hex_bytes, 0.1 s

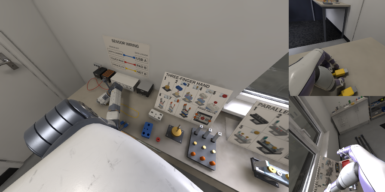R 504 133 7, 58 50 64, 70 9 -71, 96, tips 15 -12 123, 21 106 124, 4 106 125, -13 107 122, -28 104 102. L -384 671 505, -54 76 36, 55 0 83, 16, tips 16 -25 124, 15 -69 126, 6 -43 75, -10 -40 66, -21 -39 60. Base. Head 39 51. Camera 686, 0 77 63, 100 0 0

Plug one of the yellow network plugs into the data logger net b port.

8008008008008008000008008008008008008008008008008008008008008008008037FF7FA7EC802815E8D7FC7E1800801826800800800800800800800800800800800800800800800
